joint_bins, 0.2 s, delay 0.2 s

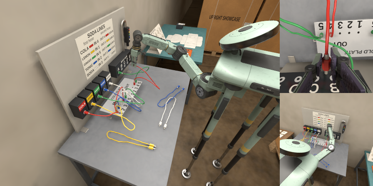R joints 35 110 -73 70 100 -106 30, 822 31 253, 14 2 -99, -16 99 0, 17. Torso joints 618. Base. Camera 170 938 915, 41 -62 -66, -84 -55 -1

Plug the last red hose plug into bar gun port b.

120 123 123 116 123 131 120 0 128 128 128 128
